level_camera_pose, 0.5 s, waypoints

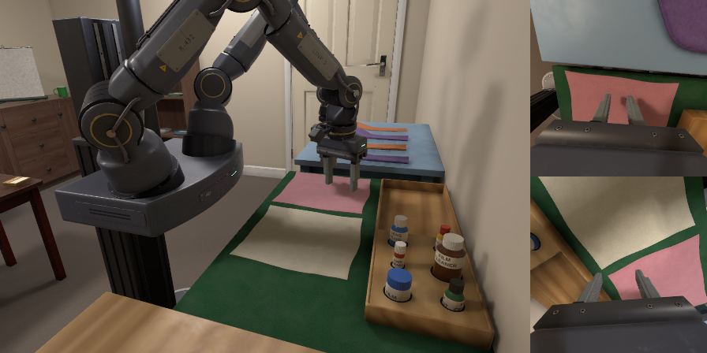R 175 321 753, 5 100 4, -71 1 70, 60. L 192 359 1014, 0 100 0, 93 0 -36, 28. Base. Camera 418, -1 37 93, 100 4 0
R544580438505600504429501570060 L548590504500600500593500464028 B500500500

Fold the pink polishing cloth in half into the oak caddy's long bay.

R533588462500600500408500538060
